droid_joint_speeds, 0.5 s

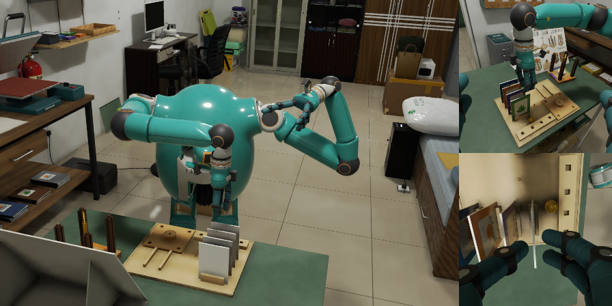R joints 114 28 -76 78 -75 92 91, 467 57 188, -7 2 -100, -95 29 7, 13, tips 0 -16 145, 12 14 147, -12 14 147. L joints 34 60 62 142 -61 90 -72, 280 247 413, 59 -75 -29, -78 -62 3, 126, tips 0 75 145, 12 -74 147, -12 -74 147. Torso joints 453. Base. Camera 1618 30 873, -91 4 -40, 2 100 4

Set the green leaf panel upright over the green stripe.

[-0.05, -0.01, -0.03, 0.01, -0.04, -0.05, 0.00, 0.89, 0.000, 0.000, 0.000, 0.000, 0.000, 0.000, 0.000, 0.000, 0.000, 0.00, 0.00, 0.00, 0.00, 0.00, 0.00, 0.00, 0.00, 0.000, 0.000, 0.000, 0.000, 0.000, 0.000, 0.000, 0.000, 0.000, 0.000, 0.000, 0.000, 0.000]
